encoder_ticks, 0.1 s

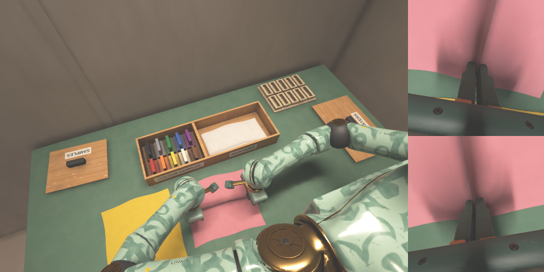R joints 63 -13 -96 84 92 -108 47, 290 144 14, 1 0 -100, 100 -6 1, 3. L joints 64 79 -94 125 84 -77 -20, 308 358 14, -1 0 -100, -100 6 1, 4. Torso joints 347. Base. Camera 72 373 870, 52 -16 -84, -35 -93 -4
2770,1900,960,3003,3098,814,2584,3,2773,2948,977,3465,3007,1177,1818,4,347,0,0,2048

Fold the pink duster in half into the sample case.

2774,1904,971,3019,3108,793,2600,2,2780,2958,983,3481,3022,1161,1823,7,347,0,0,2048
